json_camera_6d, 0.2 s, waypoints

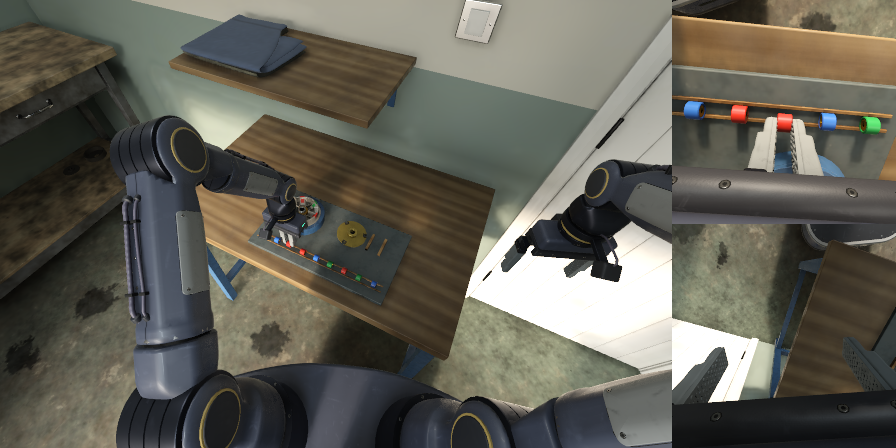R 393 85 589, 0 60 80, -100 -8 6, 110. L -135 47 885, 0 60 80, -89 -36 28, 13. Base. Camera 784, 0 -60 -80
{"right": {"position": [0.393, 0.085, 0.589], "rotation": [-0.096, 0.796, -0.597, -0.995, -0.077, 0.058], "gripper": 0.110}, "left": {"position": [-0.135, 0.047, 0.885], "rotation": [-0.456, 0.712, -0.534, -0.890, -0.363, 0.275], "gripper": 0.013}, "base": [0.000, 0.000, 0.000]}

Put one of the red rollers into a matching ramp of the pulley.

{"right": {"position": [0.393, 0.085, 0.589], "rotation": [-0.096, 0.797, -0.596, -0.995, -0.076, 0.058], "gripper": 0.110}, "left": {"position": [-0.133, 0.020, 0.868], "rotation": [-0.394, 0.735, -0.552, -0.919, -0.314, 0.238], "gripper": 0.008}, "base": [0.000, 0.000, 0.000]}
